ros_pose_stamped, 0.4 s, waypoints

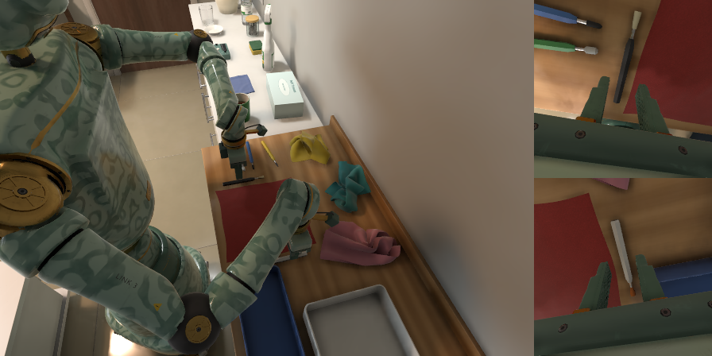R 496 -208 61, -1 0 -100, 6 -100 0, 32. L 399 83 61, 0 1 -100, 2 -100 -1, 34. Base. Camera 371 -551 767, 12 63 -77, 98 -20 -1
right_pose: {position: {x: 0.4959, y: -0.2084, z: 0.0611}, orientation: {x: 1.000, y: 0.029, z: -0.004, w: 0.002}}
right_gripper: {position: 0.0320}
left_pose: {position: {x: 0.3987, y: 0.0826, z: 0.0611}, orientation: {x: -1.000, y: -0.009, z: 0.002, w: 0.005}}
left_gripper: {position: 0.0340}
base: {forward: 0.0000, left: 0.0000, turn_left: 0.000}

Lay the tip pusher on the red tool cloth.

right_pose: {position: {x: 0.4969, y: -0.2077, z: 0.0339}, orientation: {x: 1.000, y: 0.026, z: -0.004, w: 0.002}}
right_gripper: {position: 0.0290}
left_pose: {position: {x: 0.4010, y: 0.0832, z: 0.0353}, orientation: {x: -1.000, y: -0.009, z: 0.002, w: 0.005}}
left_gripper: {position: 0.0310}
base: {forward: 0.0003, left: -0.0002, turn_left: 0.000}
